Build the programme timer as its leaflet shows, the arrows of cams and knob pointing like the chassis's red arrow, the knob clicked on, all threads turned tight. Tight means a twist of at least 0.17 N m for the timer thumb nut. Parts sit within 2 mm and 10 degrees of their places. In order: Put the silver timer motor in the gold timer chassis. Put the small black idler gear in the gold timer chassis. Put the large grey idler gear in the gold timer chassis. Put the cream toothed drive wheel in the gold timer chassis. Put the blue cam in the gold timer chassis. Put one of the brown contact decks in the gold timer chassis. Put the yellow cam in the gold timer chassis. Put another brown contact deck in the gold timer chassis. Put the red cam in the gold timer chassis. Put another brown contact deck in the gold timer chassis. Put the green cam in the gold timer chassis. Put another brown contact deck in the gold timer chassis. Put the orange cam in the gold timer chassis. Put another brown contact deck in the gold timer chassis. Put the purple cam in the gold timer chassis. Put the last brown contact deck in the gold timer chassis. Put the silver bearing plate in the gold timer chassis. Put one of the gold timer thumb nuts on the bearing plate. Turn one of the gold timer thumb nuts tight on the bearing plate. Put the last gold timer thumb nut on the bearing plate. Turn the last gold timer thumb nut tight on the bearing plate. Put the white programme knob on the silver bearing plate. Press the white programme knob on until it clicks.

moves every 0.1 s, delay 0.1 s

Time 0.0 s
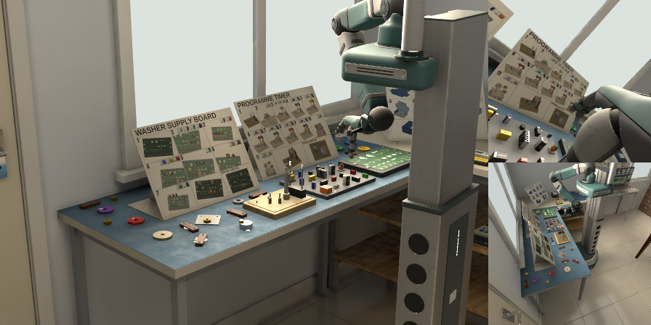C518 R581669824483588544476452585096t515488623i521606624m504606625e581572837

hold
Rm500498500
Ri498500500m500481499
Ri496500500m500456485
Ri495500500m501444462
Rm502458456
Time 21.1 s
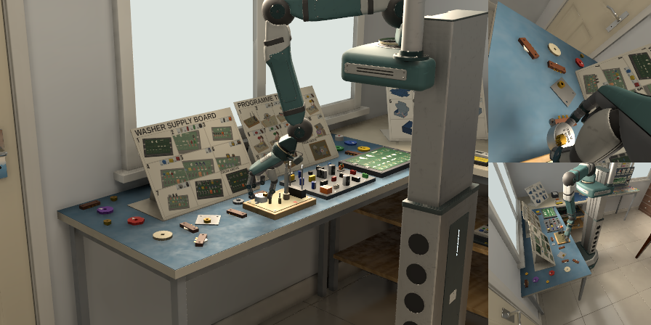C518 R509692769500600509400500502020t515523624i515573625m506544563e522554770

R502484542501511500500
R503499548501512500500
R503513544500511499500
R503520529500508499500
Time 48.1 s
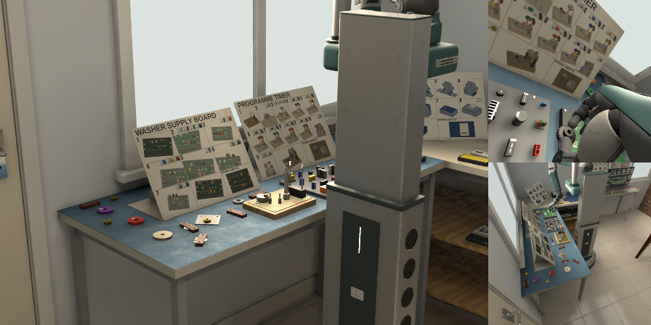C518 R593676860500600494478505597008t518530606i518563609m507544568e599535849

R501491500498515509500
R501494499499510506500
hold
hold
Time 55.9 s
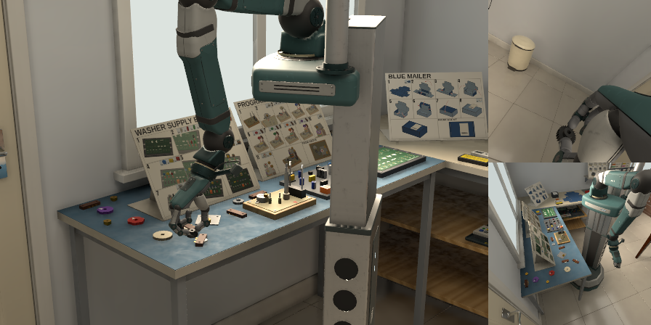C518 R462672645513599491414506449008t517530607i518563609m507544568e471532658

B516500500
hold
hold
hold
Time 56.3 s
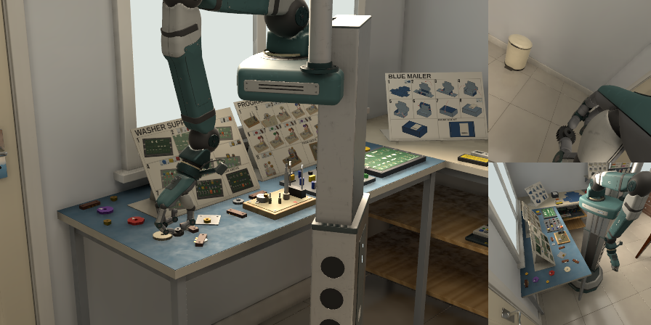C518 R457672646513599491414506449008t517530607i518563609m507544568e463532660

hold
R499500501
hold
hold
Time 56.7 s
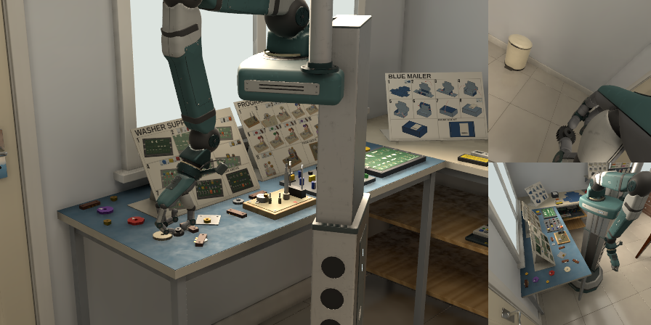C518 R457672646513599491414506449008t517530607i518563609m507544568e463532660

hold
hold
R493501510500504500500
R485502522500508500500
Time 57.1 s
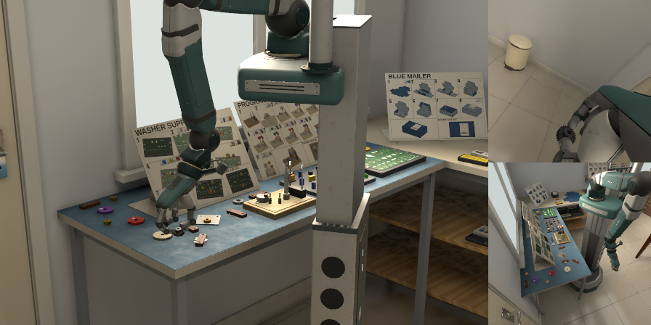C518 R456672647513599491414506449008t517530607i518563609m507544568e463532660

R477504537500513500500
R472506548500516500500
R472506556500518500500
R474506561500520500500
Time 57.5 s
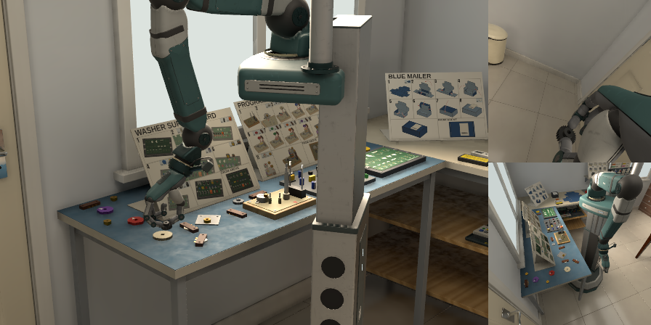C518 R447674663511599489406507468008t517530607i518563609m507544568e454534671

R478506565500521500500
R482507566501520500500i501496498
R487507568501521500500t500502498m500500499
R492507569500521501500t500503498
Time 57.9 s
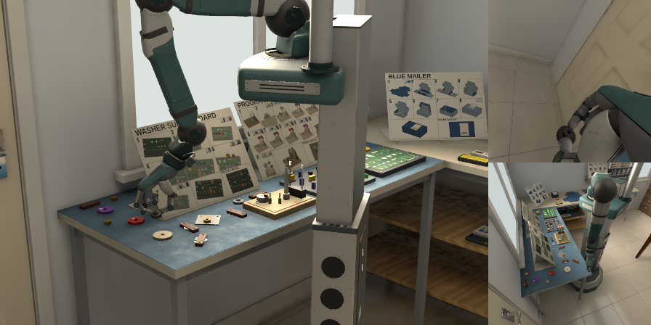C518 R438677689508599486400507497008t517530607i518563609m507544568e444537693

R498507569501521501500i501495497m500500498
R503507569501521500500
R509506569501522500500m500500498
R514507568500522500500
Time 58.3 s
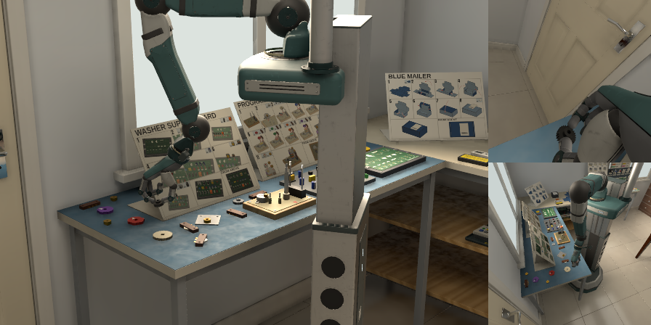C518 R438680716502599484404507528008t517530607i518563608m507544566e440541719

R520507567500523500500
R525507565501523500500
R531507562501523500500
R535507559501523500500
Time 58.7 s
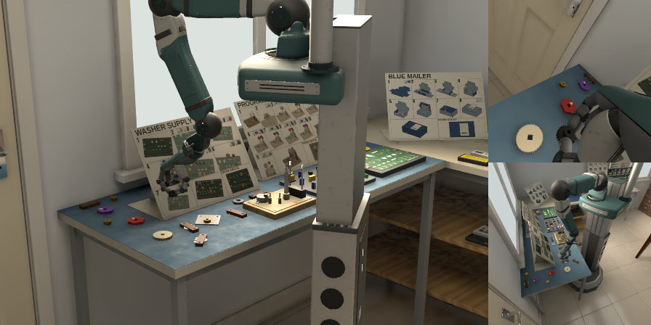C518 R446683743497599484419507558008t517530607i518563608m507544565e445546746

R541508556501523500500
R545508553501524500500
R550508548501524500500
R554508544500524499500
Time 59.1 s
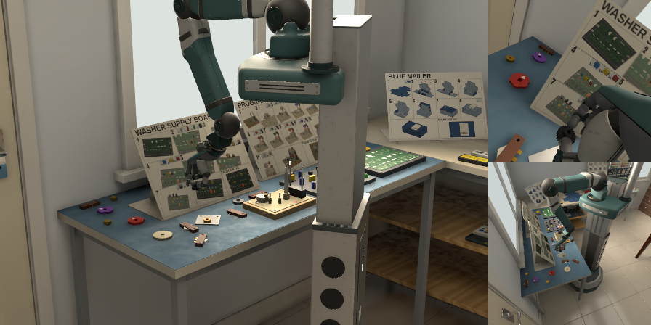C518 R463686765492599486443507582008t517530607i518563608m507544565e459550771

R558508538500525499500
R561508533501525500500
R563508527501525500500
R565508521500525499500
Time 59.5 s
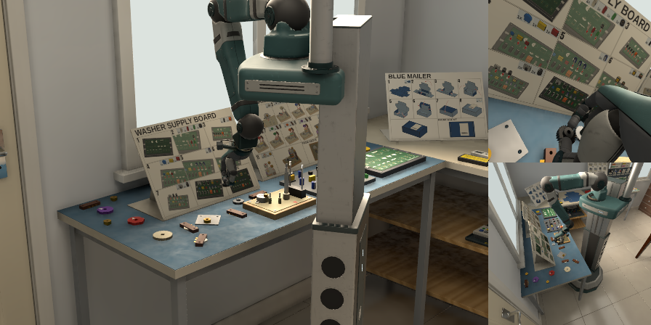C518 R486690780487599490475507597008t517530607i518563608m507544565e483556790

R565507515500525499500
R560507509501523499500
R547506505501518499500
R533504501500513499500
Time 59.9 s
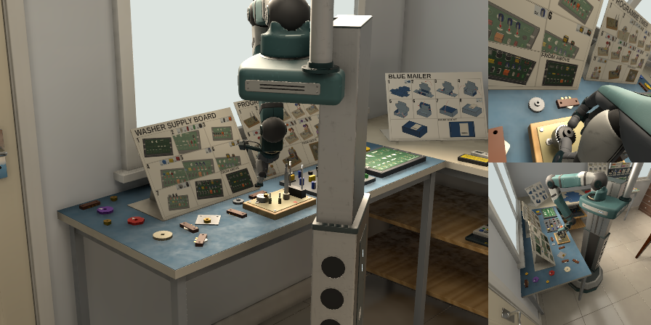C518 R511693785485599494510507599008t517530607i518563608m507544565e512560800

R518502500
Rt500502499i500496499
Rt500501499i500497499m500500502
hold
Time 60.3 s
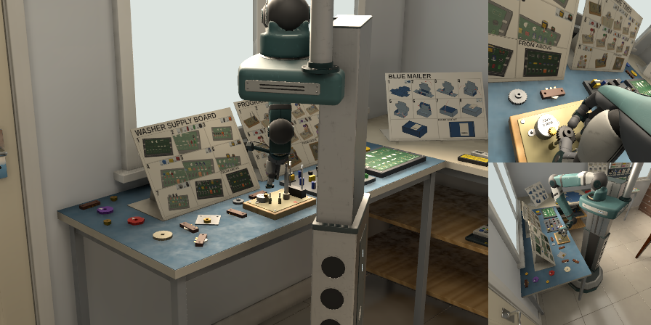C518 R517693785485599496518507598008t517530607i518563609m507544565e522562800

R501500500m500500502
Rm500500502
R501500500500501500500
hold
hold
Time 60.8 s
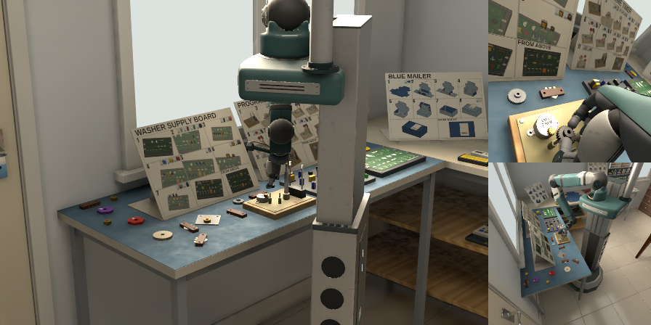C518 R517693785485599496518507598008t517530607i518563609m507544568e523562800

hold
R500502499502503502500
R500504499505506504500
R500507498507509506500
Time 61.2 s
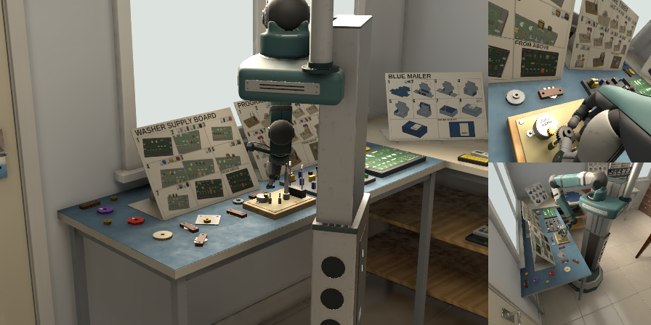C518 R517694785483599498521505598008t517530607i518563609m507544568e523563800

R500507498508510507500
R500506499507508506500
R500504499504505504500
hold
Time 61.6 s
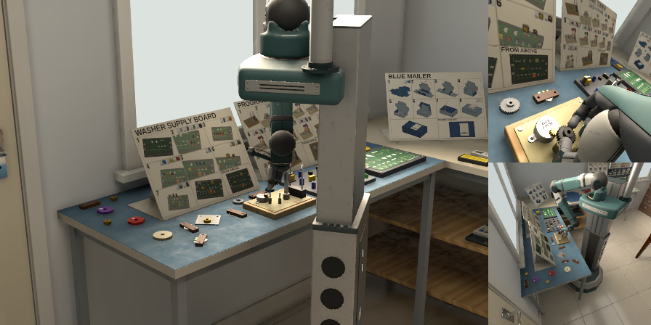C518 R517697785475596510532498595008t517530607i518563609m507544568e524572799

hold
hold
R500502500501500500500
R501503501
R501504501
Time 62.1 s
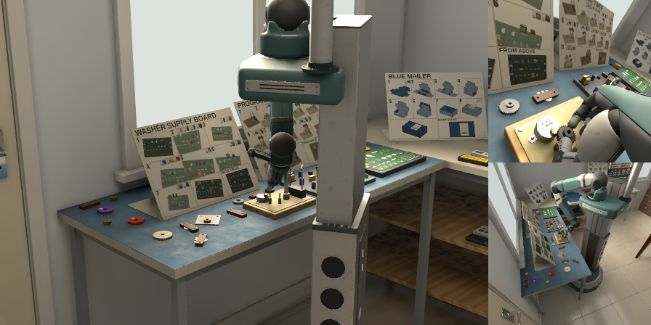C518 R517697785474596512534498594008t517530607i518563609m507544568e524574798

R500504500
hold
R500501500
hold
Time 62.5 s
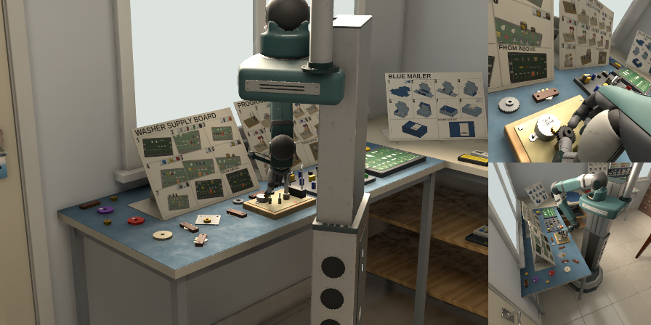C518 R517699785474596512534497594008t517530607i518563609m507544568e524575798

hold
R500502500
R500505500499500500500
R500508500
R500508500
